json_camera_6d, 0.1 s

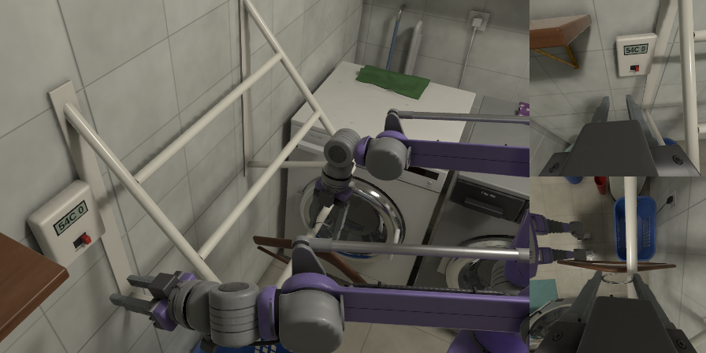R 149 132 1117, -10 82 56, -80 -40 44, 57. L -229 189 741, -80 3 60, 48 -58 66, 31. Camera 972, 1 -75 -66
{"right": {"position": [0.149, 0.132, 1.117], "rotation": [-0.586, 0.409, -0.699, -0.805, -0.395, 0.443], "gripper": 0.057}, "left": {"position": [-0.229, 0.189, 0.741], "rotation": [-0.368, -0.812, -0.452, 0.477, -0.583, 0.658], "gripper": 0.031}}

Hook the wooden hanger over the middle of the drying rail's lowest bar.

{"right": {"position": [0.137, 0.132, 1.129], "rotation": [-0.565, 0.420, -0.711, -0.820, -0.381, 0.427], "gripper": 0.048}, "left": {"position": [-0.229, 0.189, 0.741], "rotation": [-0.368, -0.812, -0.453, 0.477, -0.583, 0.658], "gripper": 0.031}}
